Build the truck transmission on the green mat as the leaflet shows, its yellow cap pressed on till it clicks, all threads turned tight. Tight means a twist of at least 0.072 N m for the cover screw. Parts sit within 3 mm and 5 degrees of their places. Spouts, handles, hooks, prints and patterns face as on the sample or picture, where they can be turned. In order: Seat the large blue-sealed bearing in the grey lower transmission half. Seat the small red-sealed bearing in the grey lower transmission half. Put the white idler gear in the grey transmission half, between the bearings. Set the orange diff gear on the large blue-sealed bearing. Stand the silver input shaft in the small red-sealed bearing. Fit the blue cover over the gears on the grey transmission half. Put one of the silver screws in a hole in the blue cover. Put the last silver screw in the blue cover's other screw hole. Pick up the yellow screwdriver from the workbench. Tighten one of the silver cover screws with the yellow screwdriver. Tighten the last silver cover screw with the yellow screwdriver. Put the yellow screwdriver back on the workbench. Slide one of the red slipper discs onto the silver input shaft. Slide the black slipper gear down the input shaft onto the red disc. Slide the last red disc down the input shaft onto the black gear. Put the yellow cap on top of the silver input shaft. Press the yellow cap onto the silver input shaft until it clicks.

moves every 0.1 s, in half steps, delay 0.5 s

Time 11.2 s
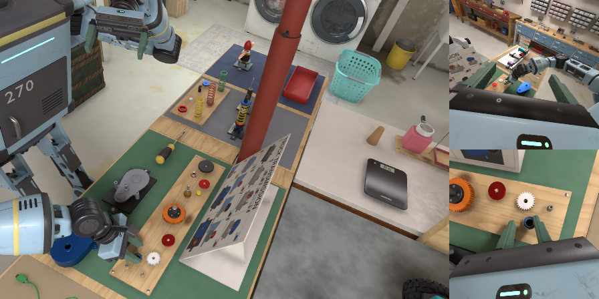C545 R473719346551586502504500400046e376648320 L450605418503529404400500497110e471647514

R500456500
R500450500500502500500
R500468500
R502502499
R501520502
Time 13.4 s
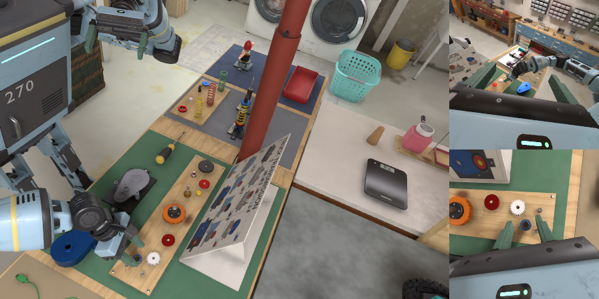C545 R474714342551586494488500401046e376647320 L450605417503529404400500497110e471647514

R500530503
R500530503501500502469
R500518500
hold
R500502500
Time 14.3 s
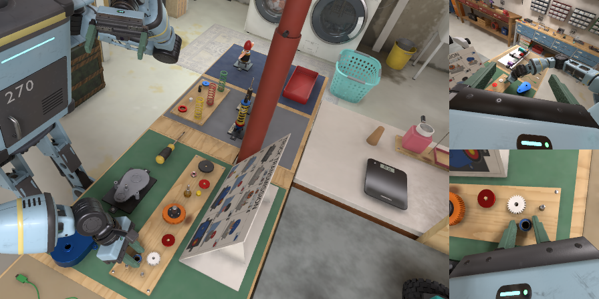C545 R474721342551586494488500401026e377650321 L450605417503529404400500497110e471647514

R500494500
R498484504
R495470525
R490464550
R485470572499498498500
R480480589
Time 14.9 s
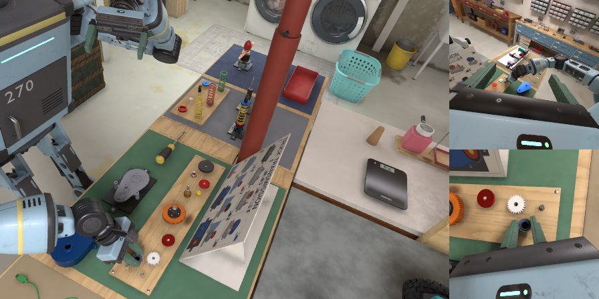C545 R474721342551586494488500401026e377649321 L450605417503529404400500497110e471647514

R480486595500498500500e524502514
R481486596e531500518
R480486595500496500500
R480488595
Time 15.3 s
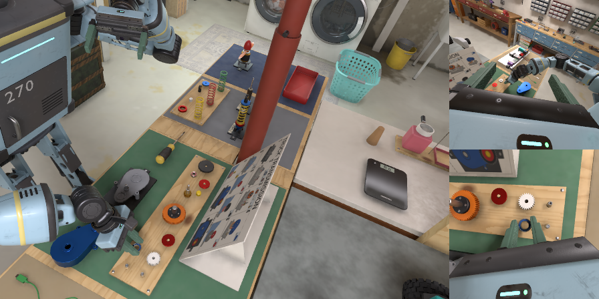C545 R473714350551586494488500401026e377648321 L450605417503529404400500497110e471647514

R480488595501498502500
R481486596501498502500
R480488595500496500500e546506540
R479490593e547506544
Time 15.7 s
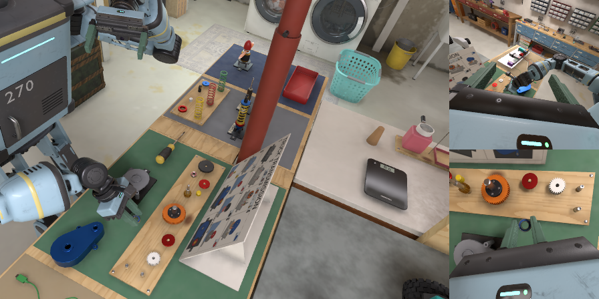C545 R468711371551586495490500400026e382648324 L450605417503529404400500497110e471647514

R482494588500498500500e544510547
R485504575
R491518546
R497526518
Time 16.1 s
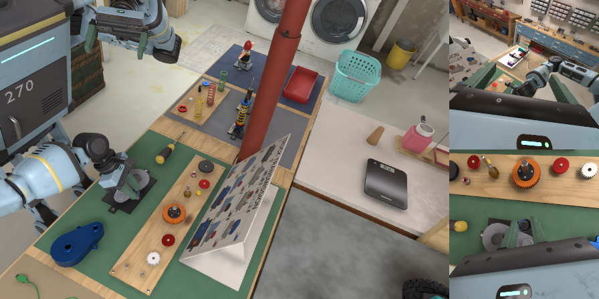C545 R463707395551586496493500400026e393651333 L450605417503529404400500497110e471647514

R498518501
R499506498
hold
hold
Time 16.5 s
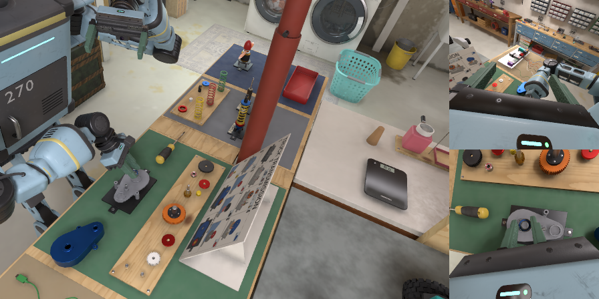C545 R460708410551586497494500400026e400655342 L450605418503529404400500497110e471647514

R503506500
R504514502
R505516503
R505514503
R504512502
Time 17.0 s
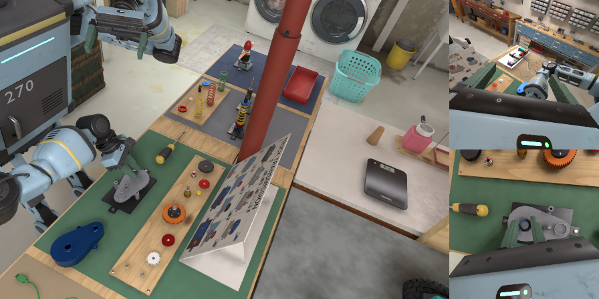C545 R460711411551586497494500400026e400656342 L450605418503529404400500497110e471647514

R501510502
R500506500
hold
hold
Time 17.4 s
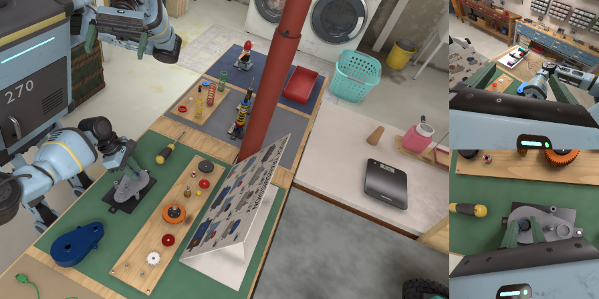C545 R461714411551586497494500400026e400658343 L450605417503529404400500497110e471647514

R499500498500500500510
R499500498500500500509
hold
hold
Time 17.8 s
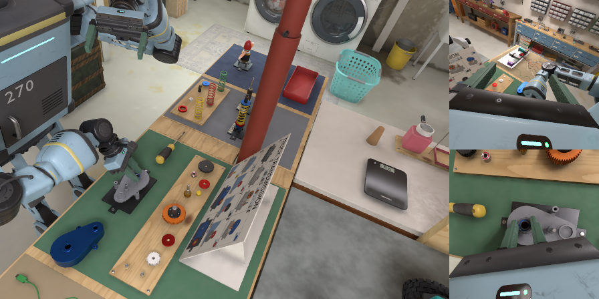C545 R461715411551586497494500400026e400658344 L450605417503529404400500497110e471647514

hold
R501494502
R501488502500500500481
R501490502
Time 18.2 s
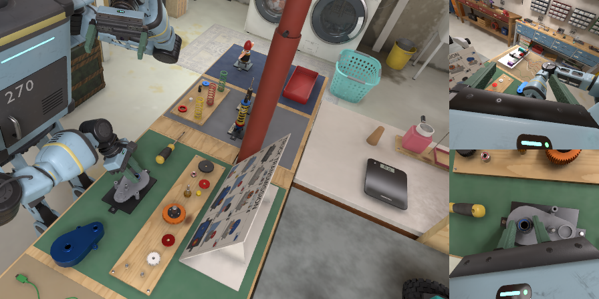C545 R461715411551586497494500400035e400658344 L450605417503529404400500497110e471647514

hold
R500498500
hold
R502506499
R502512499
R503516500
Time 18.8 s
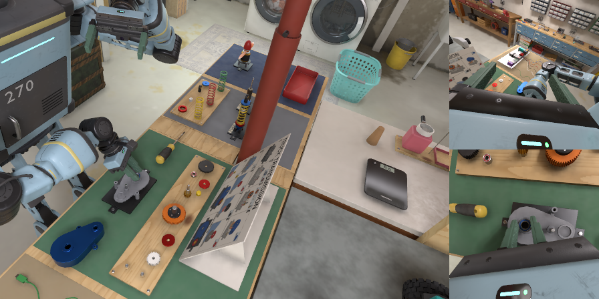C545 R461713411551586497494500400026e400658344 L450605418503529404400500497110e471647514

R503520500
R506528501
R507532499
hold
R507530499
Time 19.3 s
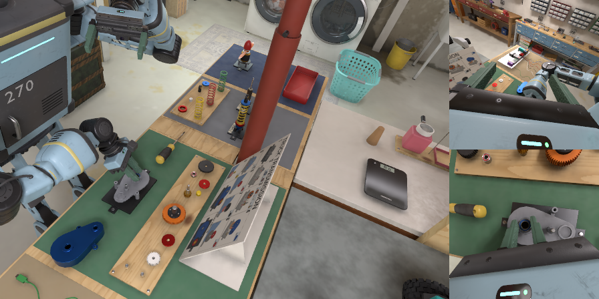C545 R461714411551586497494500400026e400658344 L450605417503529404400500497110e471647514

hold
hold
R506528501
R507530499
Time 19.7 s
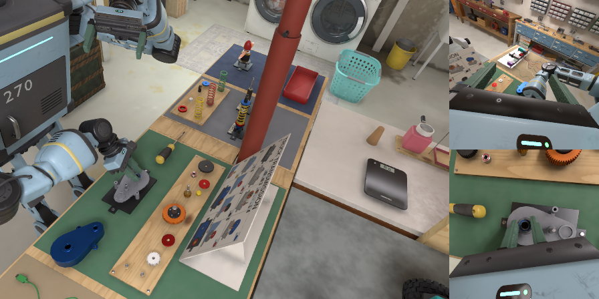C545 R461715411552585496493500400026e400659344 L449605417503529404400500497110e471647514

hold
hold
hold
R503516500e503498500
R500506500500498503510
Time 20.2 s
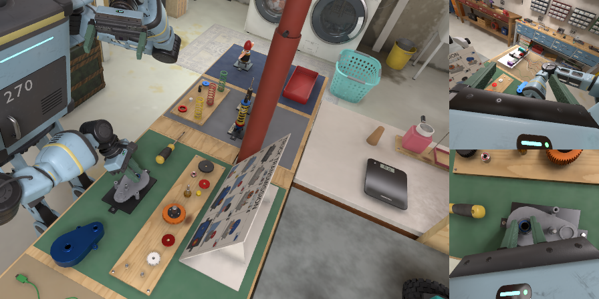C545 R461716411552585497494500400026e400659344 L450605417503529404400500497110e471648514

R500502500500498503509
hold
hold
R500500503
R498490501
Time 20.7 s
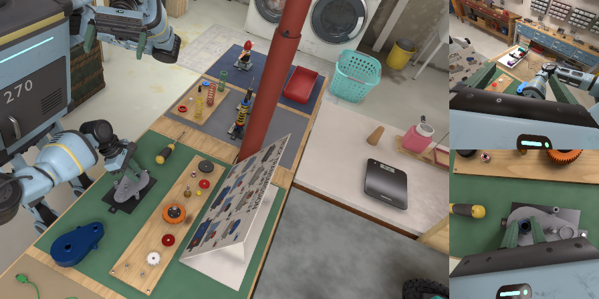C545 R461716411552585497494500400026e400658344 L450605417503529404400500497110e471648514

R497480500
R499484498
hold
R500500500
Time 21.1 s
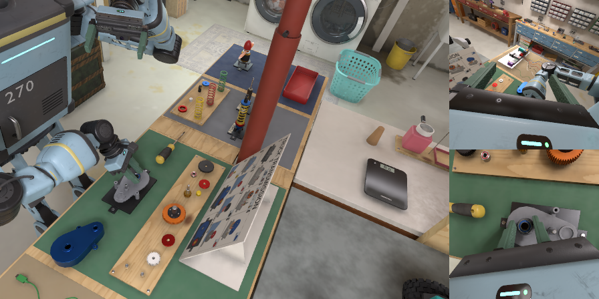C545 R462716411551586497494500400035e401658344 L450604418503529404400500497110e472647514

R500500500500500500481
hold
hold
hold
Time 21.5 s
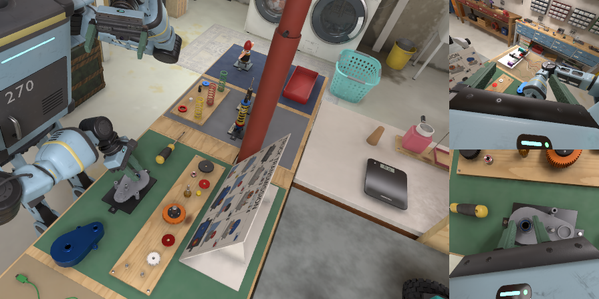C545 R461713411551586497494500400035e401657343 L450604418503529404400500497110e471647514

hold
hold
R500510500
R500518500
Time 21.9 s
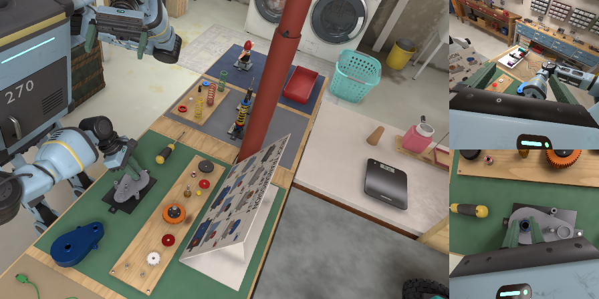C545 R461713411551586497494500400016e401657343 L450605418503529404400500497110e471647514

R501520502
R503522500
R506528501
R507536499
hold
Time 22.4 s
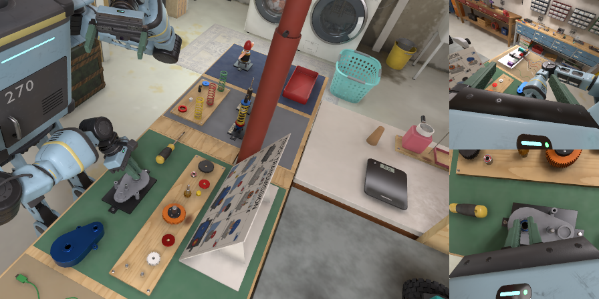C545 R461714411552586497494500400016e400658344 L450605418503529404400500497110e471647514

R507536499
R506502501500500500500 L504500499
hold
hold
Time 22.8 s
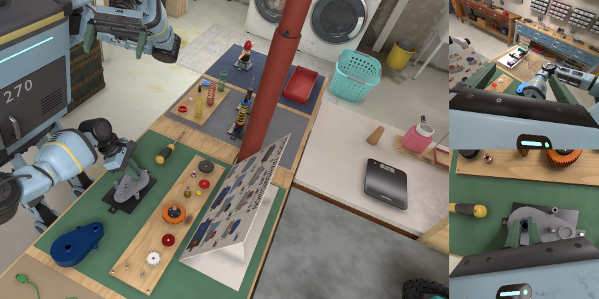C545 R461714411553585497494500400016e400658344 L449605417503529404400500497110e471647514

L498498501
hold
R500498500 L506506501501500502460
R499488498 L513520500503500500460
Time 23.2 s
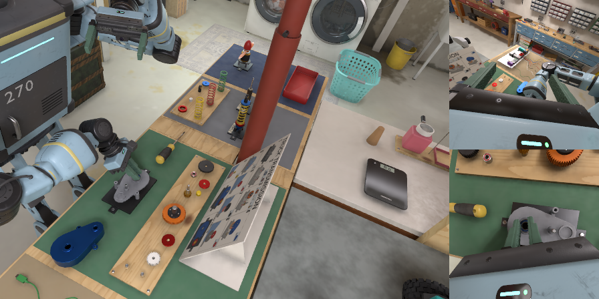C545 R462715412552585497495500400016e400658344 L450605417503529404400500497110e471648514

R497474490 L521538501507500499460
R492464468501504502500 L533560502513500500460
R487464443501510502500 L544578503516502500467
R483476420500514503500e459474448 L551588502518502500500
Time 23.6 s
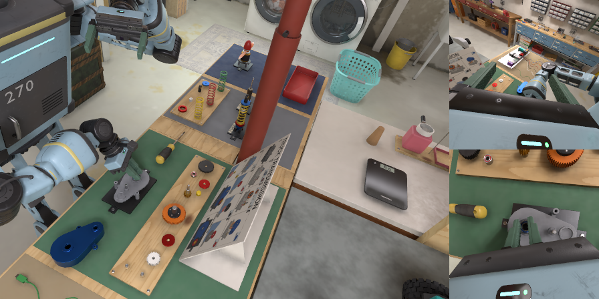C545 R462714412553585497494500400016e400658344 L450605418503530405400500497102e471648514

R480484407500516503500e450476443 L552592503520502499500
R478486404501516502500e443478444 L552594503520502499500
R476490405501516502500 L552596503520502499500
R479486406500516503500 L552592503520500499500
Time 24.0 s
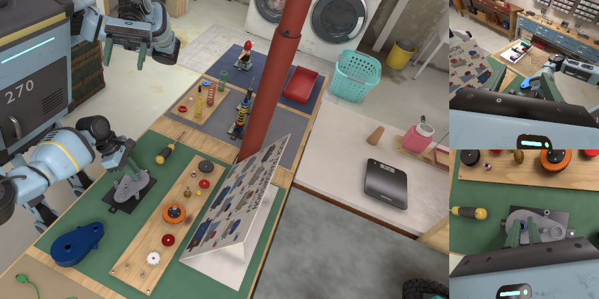C545 R460707405552585495491500400016e397655338 L457617418502537407400500498070e469653519

R479488406500516503500 L552594503520500499500
R479488406501516502500 L554594505520502499500
R478486404501514502500e434474464 L554592505518502500500
R479486403500514500500e438472469 L554592505518502500500
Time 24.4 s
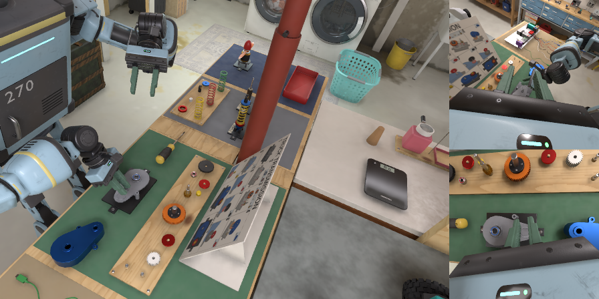C545 R455704384550586490479501402016e385650326 L469638419501551414400501500040e466660525

R480486407498516501500e440478475 L551592505520502499500
R479490416498516501500e445484481 L551594505520500499500
R484488428500512500500 L554588505520502499500
R488496448500508500500 L552594506518502500500
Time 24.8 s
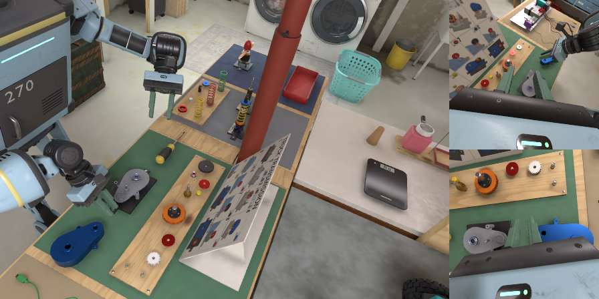C545 R451701365547587485469501405016e374647319 L479656420500562421400501501040e464663526

R493496467500506500500 L554590505518502500500
R498498486 L554592505520502499500
L551588505520502499500
L541586505516500500500
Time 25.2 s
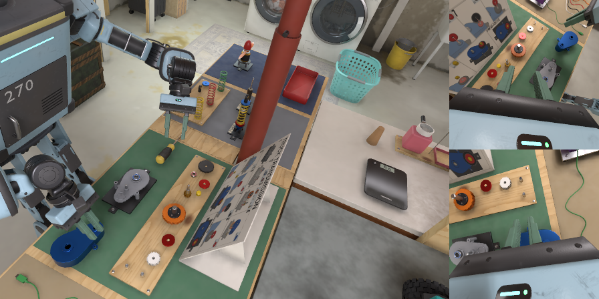C545 R446698344545587479458500409016e358641312 L492679421498574433400501503040e463666524

L532574504512500498500
L518556503507500499500
L506534501
L500516500
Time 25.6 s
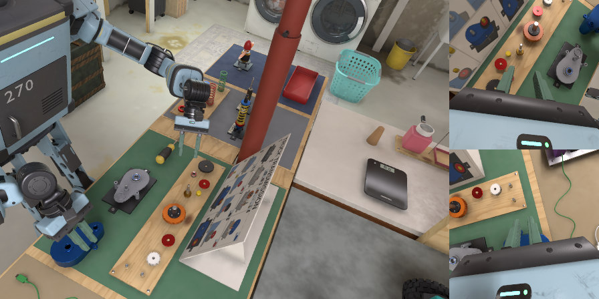C545 R445698339544587478455500411016e356640312 L503699422497583444400500506040e464667516

hold
hold
L500514500
L501528502
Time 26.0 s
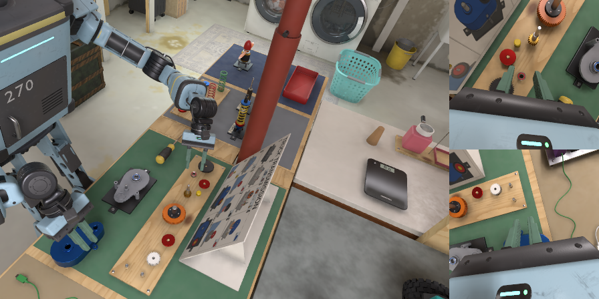C545 R445698339544587478455500411016e356640312 L508712423497586449400500506040e463669512

L501534502
L501530502499500498469
L498520501
L498508501
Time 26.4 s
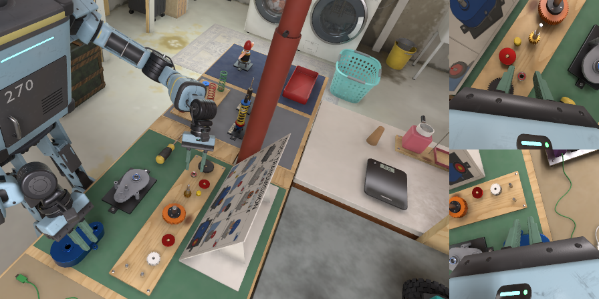C545 R445698339544587478455500411016e356640312 L508714423497586449400500506040e463669512

hold
hold
L500494500
L496482498
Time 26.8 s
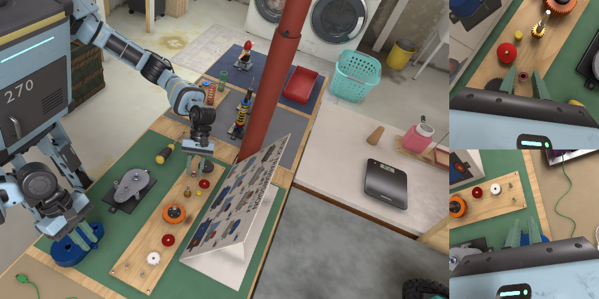C545 R445698339544587478455500411016e356640312 L508720423497586448400500506026e461671512

L483458488
L461442478500496500500
R499500498 L434452464501492502500
L415474454501492502500e492518494
L407488447500492500500
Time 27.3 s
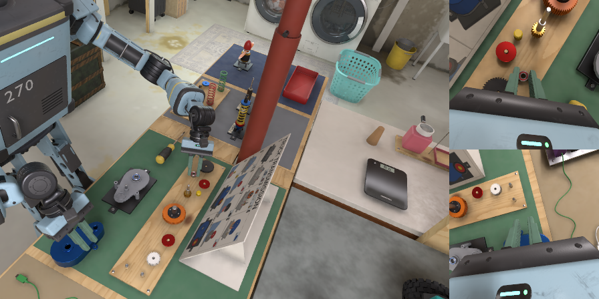C545 R446698339544587478455500411016e356641312 L508719423497586448400500506020e462671512

L406492446500490500500
L406490446498490501500
L404496447500492503500
L405496449500490500500
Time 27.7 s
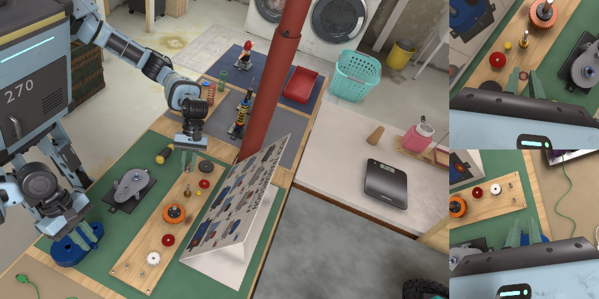C545 R445698339544587478455500411016e356641312 L497709417499586449400500502020e461671513

L407494447500490500500
L411500449500492500500
L420508454500492500500
L447520471
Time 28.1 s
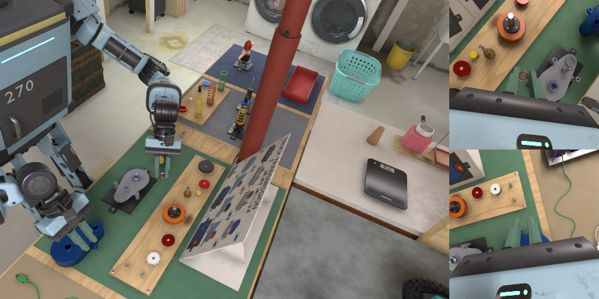C545 R445698339544587478455500411016e356641312 L476707405503586448400500495020e459676506

L480528488
L496522498
hold
L500500500500498500500
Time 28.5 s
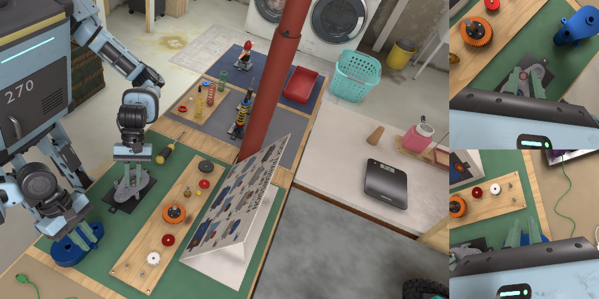C545 R445698339544587478455500411016e356641312 L456707394507586449401500488020e454681495

hold
hold
L503508497
L503518495
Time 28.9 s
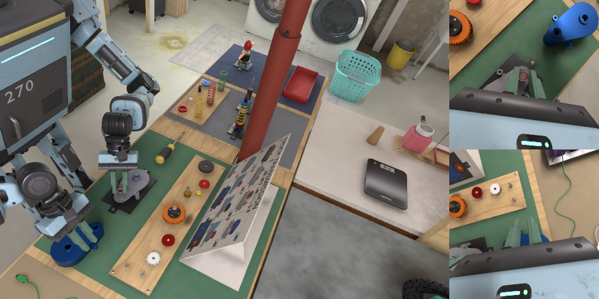C545 R445698339544587478455500411016e356641312 L451711391507586449401500486020e452683494

L502518496
L500512500
L500506500
hold
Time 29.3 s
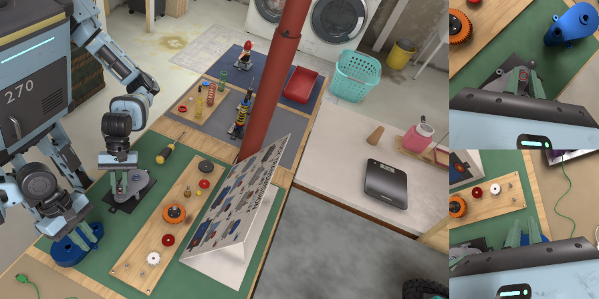C545 R445698339544587478455500411016e356641312 L451711391508586449401500485020e452683494

hold
L500502500500500500510
L500502500500500500509
hold
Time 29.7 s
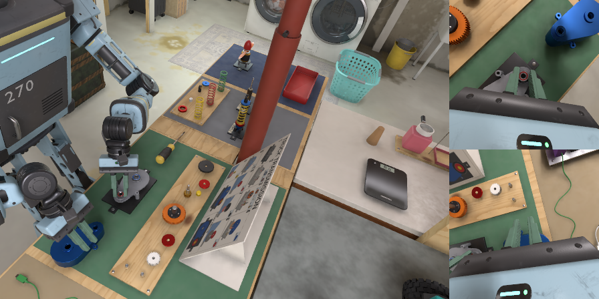C545 R445698339544587478455500411016e356641312 L451714391508586449401500485020e451684494

hold
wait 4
L500498500
L500490500
L500482500500500500483
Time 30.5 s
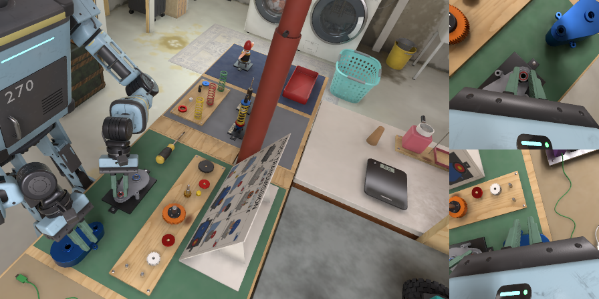C545 R445698339544587478455500411016e356641312 L451715391508586449401500485026e451684494

L500486497
hold
hold
L501500502
hold
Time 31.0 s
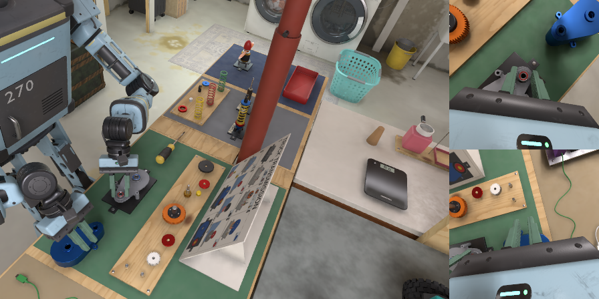C545 R445698339544587478455500411016e356641312 L451713391508586449401500485028e452683493

hold
hold
L500508500
L500516500
L500518497
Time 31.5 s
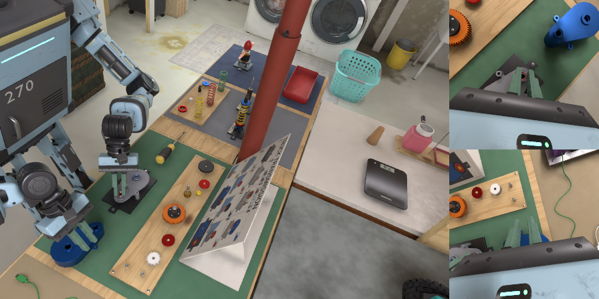C545 R445698339544587478455500411016e356641312 L451712391508586449401500485012e452683493

L500522497
L501528494
L501532494
L501534494
hold
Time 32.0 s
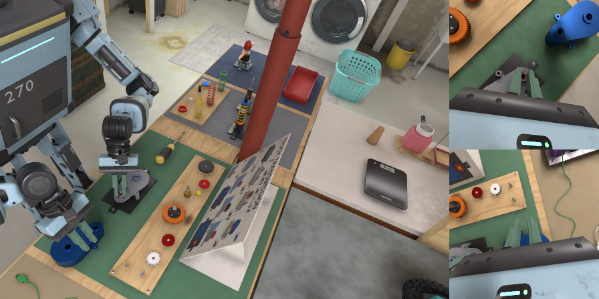C545 R445697339544587478455500411016e356641312 L451713391508585449401500485012e451683493

hold
hold
R516502497500498500536 L502506493
R533508499 L503484497
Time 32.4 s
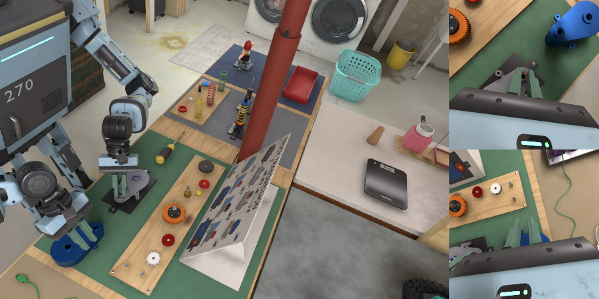C545 R445698340544587478455500411016e356641312 L451714391508585448401501485012e451683494

R554512502499496498500 L517464517501492502500
R569514508499494498500 L532456548503480503500
R580520509499494498500e566508526 L544470572505472503500
R589524510499494498500e571510529 L555484585507468505500
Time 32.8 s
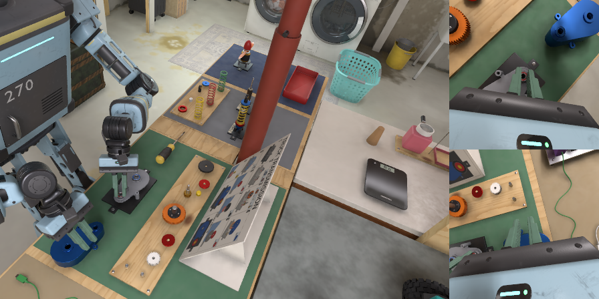C545 R445698340544587478455500411016e356641312 L451714391508585448401500485012e451684494

R592526507499494498500e572514534 L559490589505466503500
R589530507500492500500e569516539 L557494590507464502500
R583526506500494497500 L559486589506464501500
R568534506500496497500 L557488590504464502500
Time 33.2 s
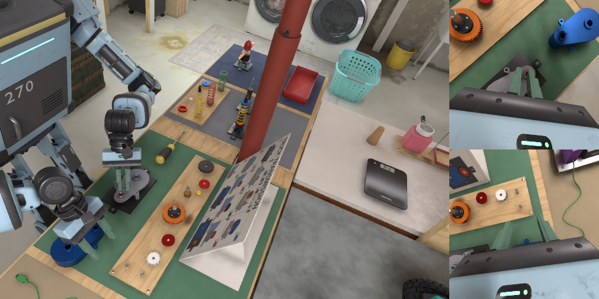C545 R458701340545587479459500409052e368643316 L456707397511587452403499476012e454681499

R537540503499496498500 L557494590501464502500e494498565
R513532500 L559490589502464499500
R502518499 L557488590502464499500
L557486590500464497500
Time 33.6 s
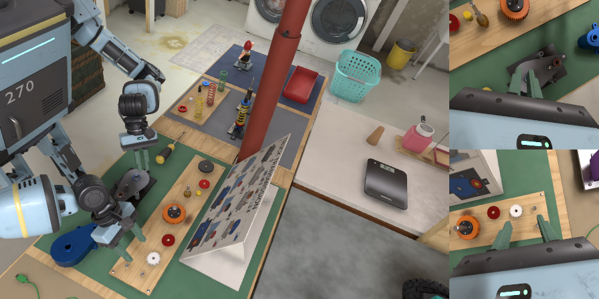C545 R478707342547586481463500407052e384646324 L469704417522589460413499451012e456679514

L557490590499464496500
L559490589497466497500
L555490585497468497500
L551490577498470494500
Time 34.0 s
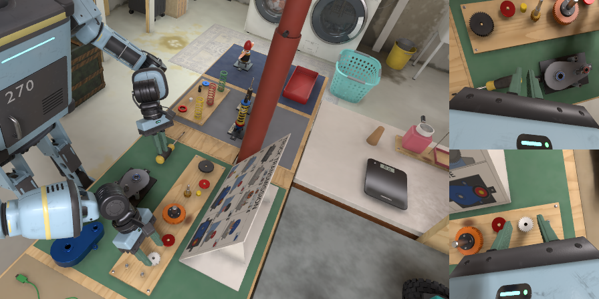C545 R485714342548586482465500406052e388650328 L482702437532589468430500429012e455678528

L537492557498476494500
L524496538497484497500
L513498518
hold
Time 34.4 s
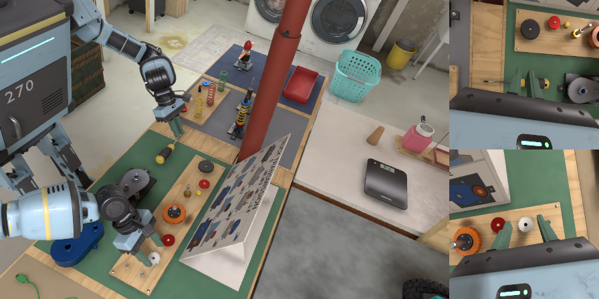C545 R485714343549586482465500406052e387650328 L495699457541588477451500413012e452674541

hold
hold
hold
hold
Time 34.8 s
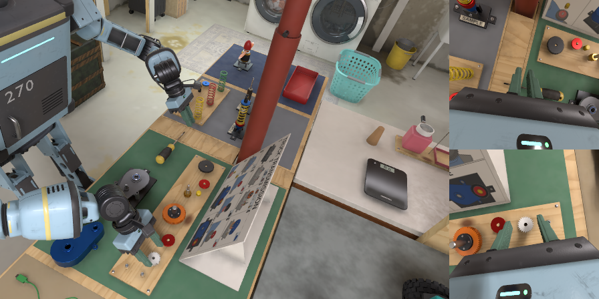C545 R485714343549586482465500406052e387650328 L501698468547586482465500406012e450672547

L499502498
hold
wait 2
R500514500
R501528502
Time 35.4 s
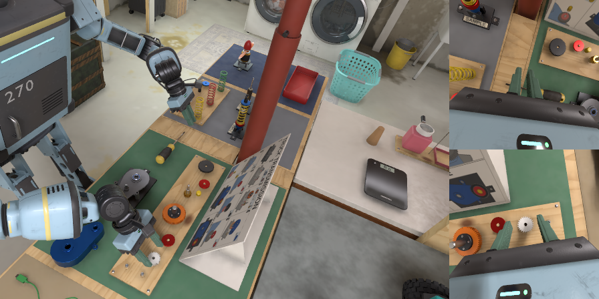C545 R485714343548586482465500406052e387650328 L502697468547586482465500406012e450672547

R501534502
R502528499500502500470
R500518500
R500508500
hold
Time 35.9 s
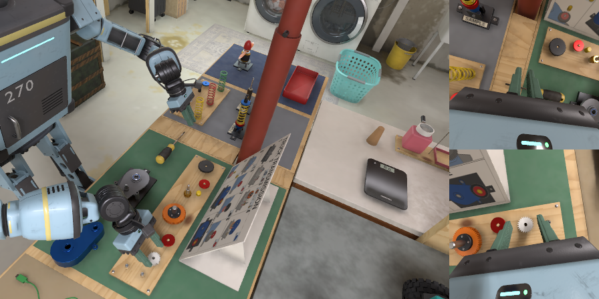C545 R485715342549586482465500406052e388651328 L502698468547586482465500406012e450672547

R500502500
hold
hold
R500494500
